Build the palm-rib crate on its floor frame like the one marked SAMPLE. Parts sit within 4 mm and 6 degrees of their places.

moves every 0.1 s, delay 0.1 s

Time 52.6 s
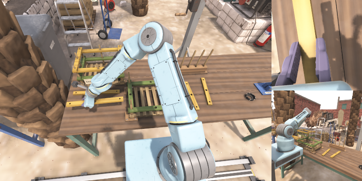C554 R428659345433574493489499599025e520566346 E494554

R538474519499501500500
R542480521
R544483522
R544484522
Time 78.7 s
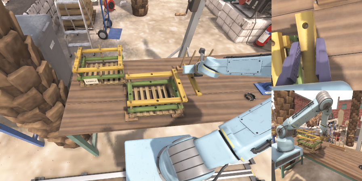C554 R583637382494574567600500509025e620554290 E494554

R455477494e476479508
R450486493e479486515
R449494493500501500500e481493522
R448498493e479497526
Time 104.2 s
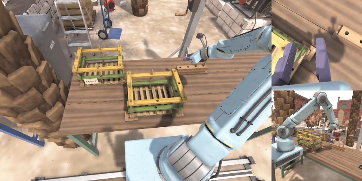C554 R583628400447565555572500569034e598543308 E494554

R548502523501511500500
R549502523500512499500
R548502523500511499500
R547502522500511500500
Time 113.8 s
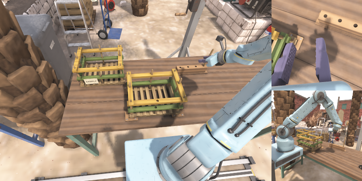C554 R605627393457564564583499556034e599540303 E494554

R540504532501506500500e517526518
R541504532501506500500
R541504531501506500500
R539505531501505500500
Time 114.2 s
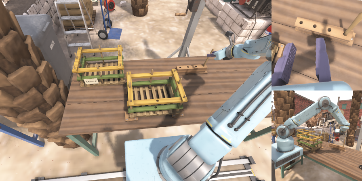C554 R623629407462564567587500549034e605552311 E494554

R535505527501505500500
R529506523500504500500
R521506517500503500500
R514506511501502500500
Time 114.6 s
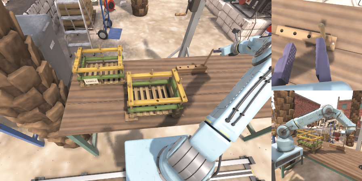C554 R637631417466564569590500544034e610565320 E494554

R507503505
hold
hold
hold
hold
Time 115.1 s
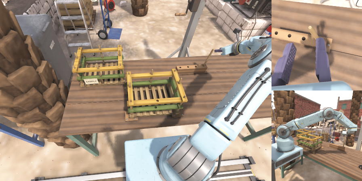C554 R640633419467563570590499543034e611570323 E494554

R497508507
R493516515
R491522520
R492520519
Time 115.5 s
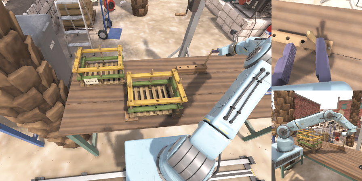C554 R638637423467563570590499543034e611573325 E494554

R492517513
R491512506500501500466
R494506501
hold
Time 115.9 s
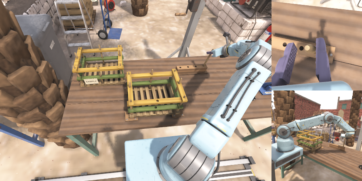C554 R635644428468563571591499542029e609579330 E494554

hold
hold
hold
hold
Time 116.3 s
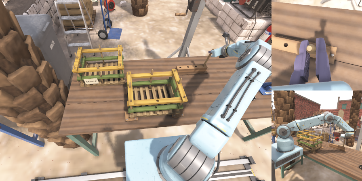C554 R634644428467563570591500542010e609579330 E494554

hold
hold
R501488500
R501475500
R501461500
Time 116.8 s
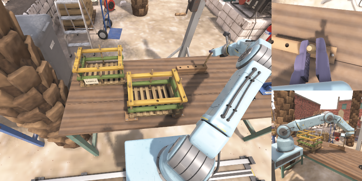C554 R634641428467563570591501542010e609578330 E494554

R499454499500499499500
R491452492500497499500e492470487
R481457483500494499500e492464481
R472466475500492500500e490461477
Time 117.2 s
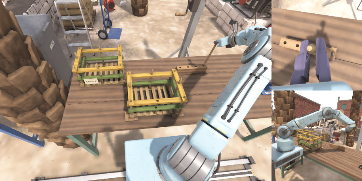C554 R632622426466563570590499544010e605568326 E494554

R465475469500490500500
R462479466500489500500
R462480465500489501500
R461480466500488501500
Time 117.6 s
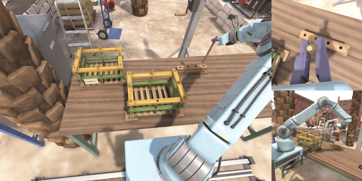C554 R617610413457563564582499557010e600550316 E494554

R462480466500488500500
R462480466500489500500
R462480466499489501500
R462480466499488501500
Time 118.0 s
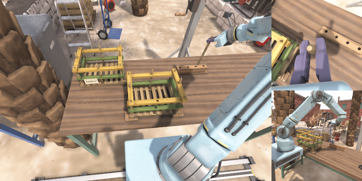C554 R600601398447563557572499569010e593537305 E494554

R462480466500488500500e482479475
R462480465500489500500
R463480465500489500500
R462480466500488501500
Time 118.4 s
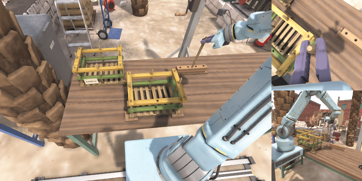C554 R585594386439563548561499579010e583527294 E494554

R462480466500488501500
R463481466500489501500
R462484465500489500500
R461491464500488500500
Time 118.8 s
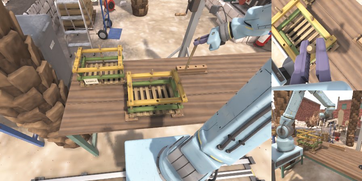C554 R567584369431562536546499589010e571520284 E494554

R461497463499488501500
R460502463499487501500
R460505463500487500500
R460506463500488500500
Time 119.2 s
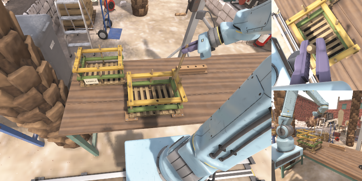C554 R549583353425563523529499596010e558515276 E494554

R461507463500488501500
R465513466500489501500
R470522471500490500500
R482529483500494500500
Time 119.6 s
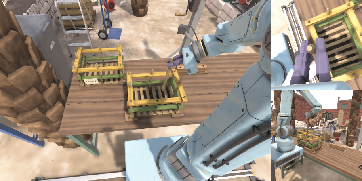C554 R534587340422562512514499599010e547514269 E494554

R493533493
R500527499
R500519500
R500510500
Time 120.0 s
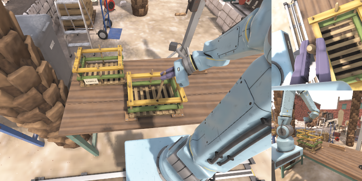C554 R529600335422562508509499600010e551514272 E494554

hold
hold
hold
R500501500
R500503500500500499500
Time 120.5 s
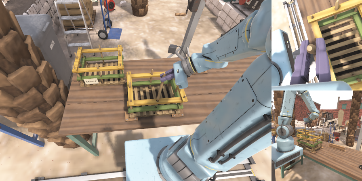C554 R529602335422562508509499600010e552514274 E494554

R500508500
R500513500
R500518500
R500523500e521506515
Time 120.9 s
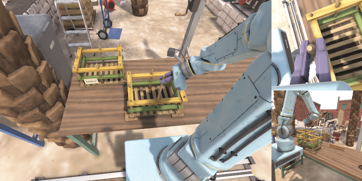C554 R529606335422563508509499600010e555515276 E494554

R500529500
R501531500
R500529500
R500526500
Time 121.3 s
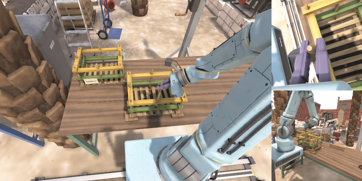C554 R529619335422562508509499600010e565518284 E494554

R500525499
R500526499
R501529500
R501531500
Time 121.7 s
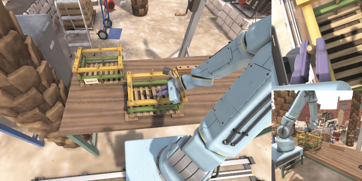C554 R529629335422562508509499600010e575524295 E494554

R500528500
R500521500
R500516500
R500512500
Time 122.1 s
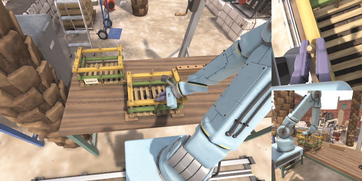C554 R529641335422562508509499600010e584533305 E494554

R500506500
hold
hold
R500500501500500500524
R500500502
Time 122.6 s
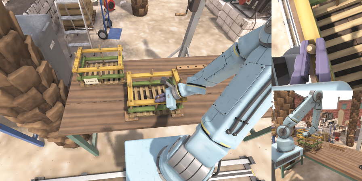C554 R529644335422563508509499600010e586536308 E494554

R500498502
R500495502
R500488501
R500479500
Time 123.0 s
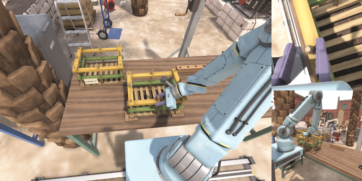C554 R529643336422563508509499600034e586535308 E494554

R502467500
R506459500
R513457499
R519460499500500501538
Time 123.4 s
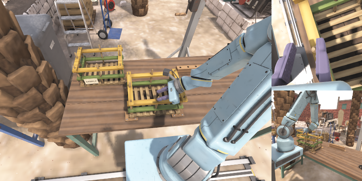C554 R530630336423563508509499600034e575525295 E494554

R521466499
R519473499
R515480499
R510486499
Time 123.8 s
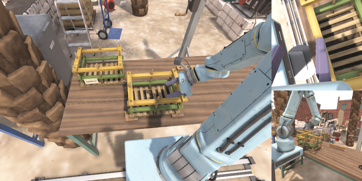C554 R539615335422563508509499600062e566518282 E494554

R505493500
hold
hold
hold
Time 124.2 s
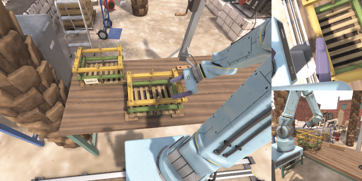C554 R541611335422562508509499600072e564517280 E494554

R500500500
hold
hold
hold
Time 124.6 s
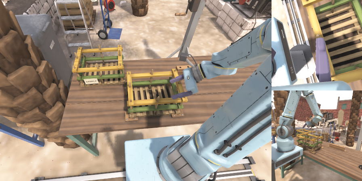C554 R541611335422562508509499600072e564517280 E494554

hold
hold
hold
hold
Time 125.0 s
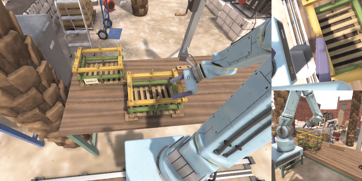C554 R541611335422562508509499600072e564517280 E494554

done
